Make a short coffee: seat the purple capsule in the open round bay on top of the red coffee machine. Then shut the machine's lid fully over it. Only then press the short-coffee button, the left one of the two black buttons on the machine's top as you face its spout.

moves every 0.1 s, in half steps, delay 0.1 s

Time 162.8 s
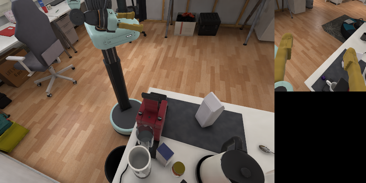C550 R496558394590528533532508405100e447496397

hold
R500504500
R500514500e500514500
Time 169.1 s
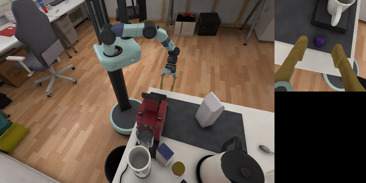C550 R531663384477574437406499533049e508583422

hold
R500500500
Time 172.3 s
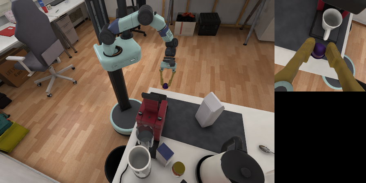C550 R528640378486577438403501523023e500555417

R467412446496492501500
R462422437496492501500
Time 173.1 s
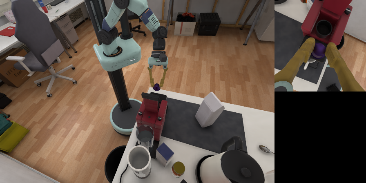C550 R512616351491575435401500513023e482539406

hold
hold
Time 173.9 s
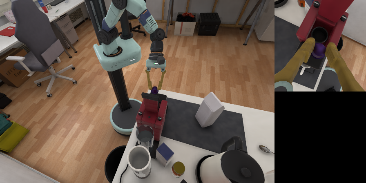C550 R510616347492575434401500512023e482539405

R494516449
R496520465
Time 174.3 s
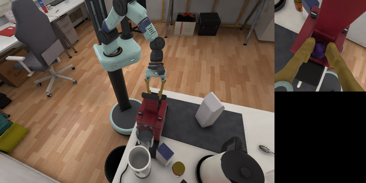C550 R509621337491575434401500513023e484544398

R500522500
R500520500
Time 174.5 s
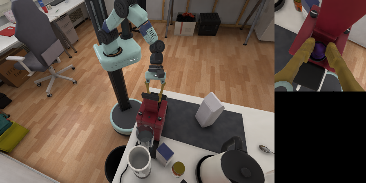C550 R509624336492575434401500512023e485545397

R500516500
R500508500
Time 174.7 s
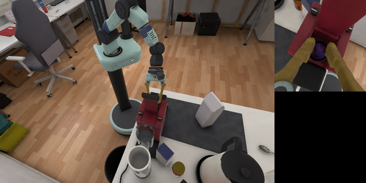C550 R509626336492575434401500512023e486546397

hold
hold
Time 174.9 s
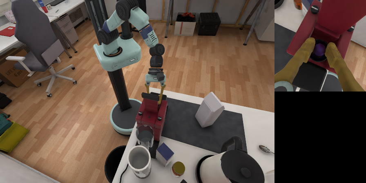C550 R509626336492575434401500512023e486546397

R498500501500500500512
hold
hold
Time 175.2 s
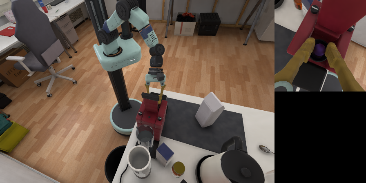C550 R509626336492575434401500512023e486546397

hold
hold
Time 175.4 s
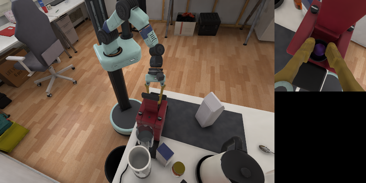C550 R509626336492575434401500512029e486546397

hold
R499496498
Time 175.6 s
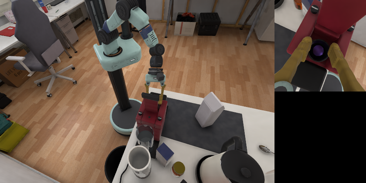C550 R509626336492575434401500512035e486546397

R499474498
R500444500500500500482
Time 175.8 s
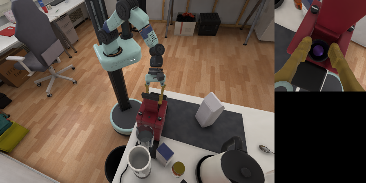C550 R509626336492575434401500512035e486546397

R497416499496500499500
R496400495494500500465
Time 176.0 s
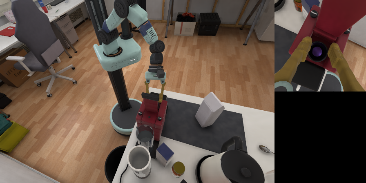C550 R509620336492575434401500512035e483543398

R493394486494502502500
R490396472494502502500
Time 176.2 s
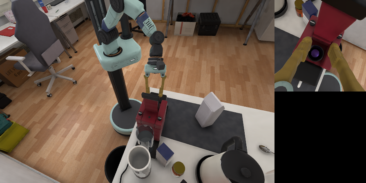C550 R509610336492573432401501512030e479539402

R484412450494500502500
R477436432
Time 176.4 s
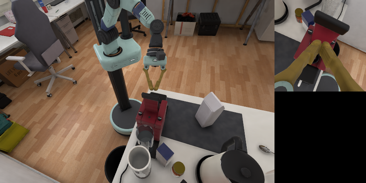C550 R508598333491572431401500513000e476536403

R474476429
R479510435
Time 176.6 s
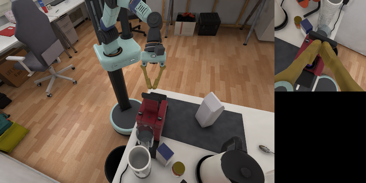C550 R506591327491571431401500512000e475536401

R484528450
R487532464
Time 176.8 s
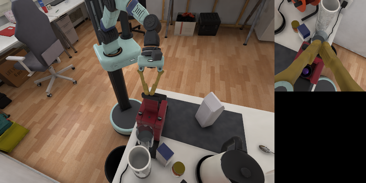C550 R503592319491571431401500512000e475538397

R493530481
R496530484
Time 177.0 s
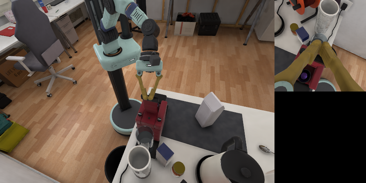C550 R502592317492570429401501512000e475540395

R496530482
hold
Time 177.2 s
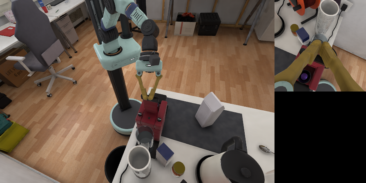C550 R502592317492570429401501512000e475540395

R496526484
R496508484
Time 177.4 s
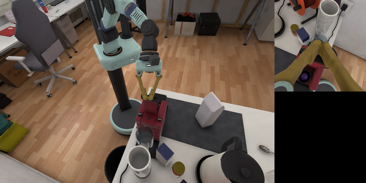C550 R502592317492570429401502512000e475540395

R496492484
R494498477
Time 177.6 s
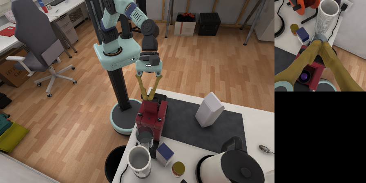C550 R502593316492571430401501512000e475540395

R490514478
R491522482
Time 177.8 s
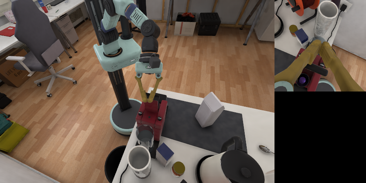C550 R501592313491571430401500513000e475541394

R497518486
R499510492
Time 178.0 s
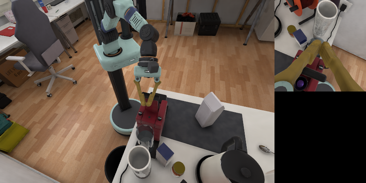C550 R500595311491571430401500513000e475542392

hold
hold
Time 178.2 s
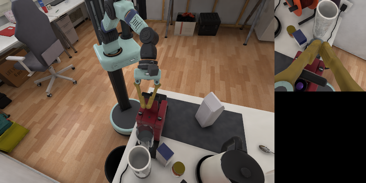C550 R500596310491571430401500513000e476543391

hold
hold
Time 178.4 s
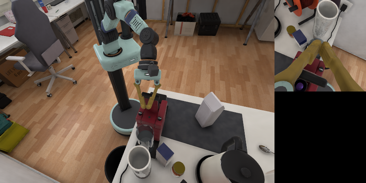C550 R500596310491571430401500513000e476543391

R506500523
R516500550
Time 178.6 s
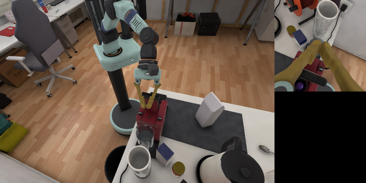C550 R500596310491571430401500512000e476543391

R522500571
R525502580502500499500
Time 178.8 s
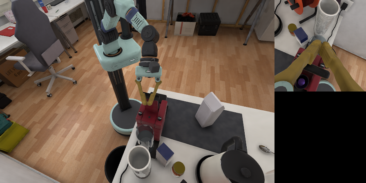C550 R502596317491570430401500512000e475539397

R525512580
R526522578
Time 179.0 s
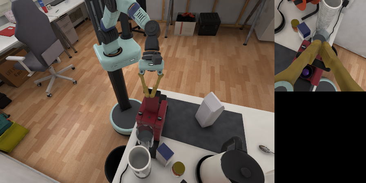C550 R505596324491571430401500512000e475538399

R525534574504502499500
R522544571
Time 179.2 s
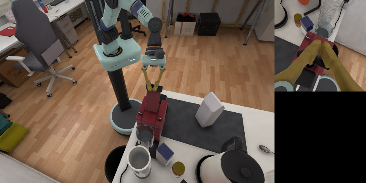C550 R508599334491571430401500512000e477536404

R520556565504500501500
R518562555
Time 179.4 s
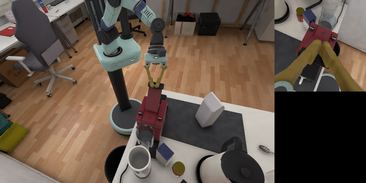C550 R510602340491571430401501513000e477536406

R513560542504500501500
R508556529
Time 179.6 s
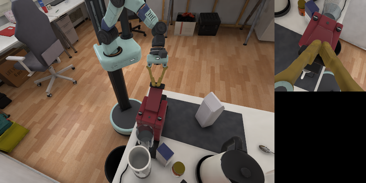C550 R512610347491572431401500513000e482538407

R504546518504500499500
R502538512
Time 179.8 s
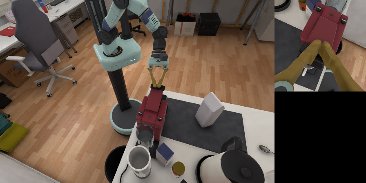C550 R513615349491572431401500513000e483539407

R501532508
R500528506
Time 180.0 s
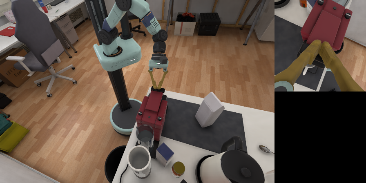C550 R513620351491573432401500513000e486542406

R501516504
hold
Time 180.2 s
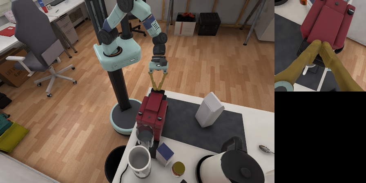C550 R513622351491573432401500513000e487542406

hold
hold
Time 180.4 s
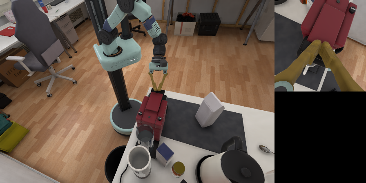C550 R514623352491573432401500513000e487543406

R499484481
R499472458
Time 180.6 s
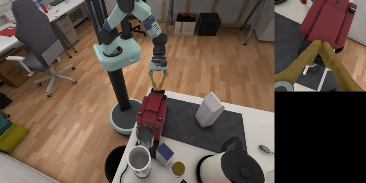C550 R514621350491573432401500513000e486542405

R498474430500504500500
R497484411496506501500
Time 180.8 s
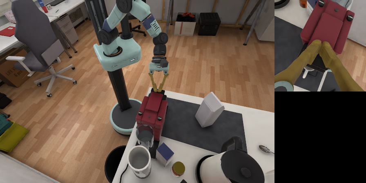C550 R514619343491573433401500514000e485543403

R498492403494506500500
R500498402494506500500
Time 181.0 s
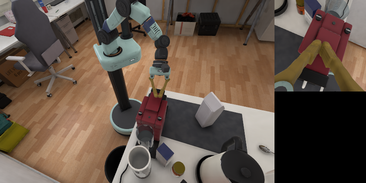C550 R513618333489572432401500516000e486546397

R499502415
R499506432496502499500
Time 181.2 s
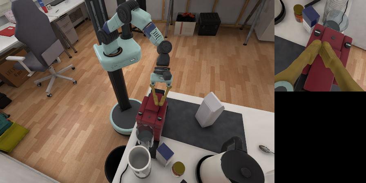C550 R513618323487572432402499518000e487551392

R500516453496502499500
R500526470
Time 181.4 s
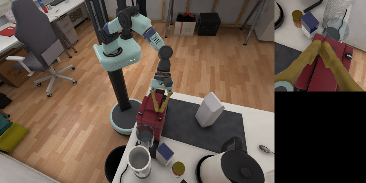C550 R513620318486571431402500519000e488555389

R500526483
R502522493
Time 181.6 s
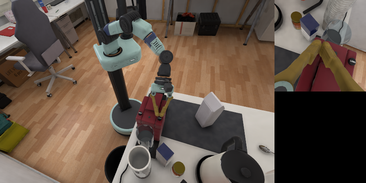C550 R513623316486571431402500519000e488557388

R501518497
R502514499
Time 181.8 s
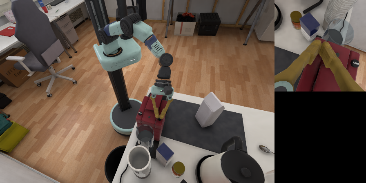C550 R513625315486570430402500519000e489559387

R500508500
hold
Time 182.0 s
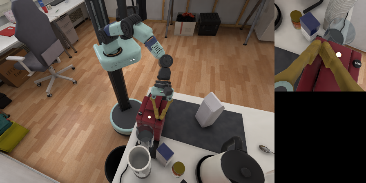C550 R513625315486570430402500519000e489559387

R500504500
hold
R500500500
R501478508
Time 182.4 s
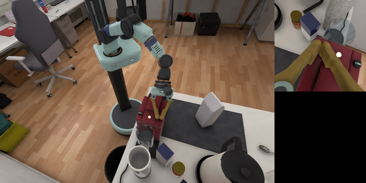C550 R513625315487570430402500519000e489559387

R503454520500500500535
R508436544
